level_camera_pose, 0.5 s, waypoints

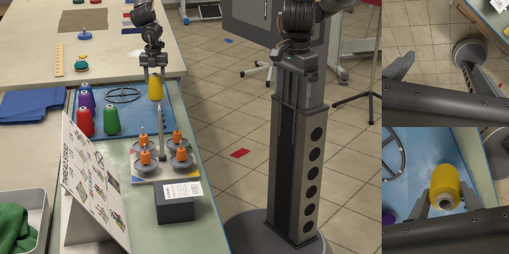R -178 863 2050, 0 100 0, 99 0 -12, 55. L 244 571 1236, 0 100 0, -53 0 85, 110. Base. Camera 984, -2 47 88, 100 3 0
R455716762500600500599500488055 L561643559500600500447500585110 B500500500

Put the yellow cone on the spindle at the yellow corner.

R467699717500600500599500485045
